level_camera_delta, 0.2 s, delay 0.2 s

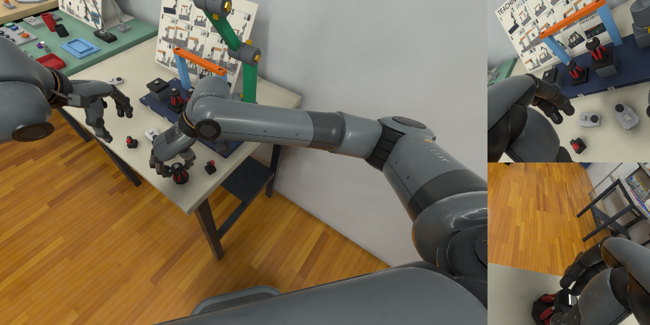R -170 467 319, -8 99 10, -94 -5 -34, 32, tips 16 23 124, 26 70 125, 6 72 125, -14 43 56. L -292 360 367, 0 100 0, -15 0 -99, 63, tips 17 -7 123, 27 -86 125, 6 -86 124, -13 -40 67. Base. Head -11 54. Camera 523, 0 81 58, 100 0 0

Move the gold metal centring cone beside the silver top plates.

R500497500500500500511t500494500i500507500m500505500r500498509 L500500500500500500501t500500500i500500500m500500500r500500500 B500500500
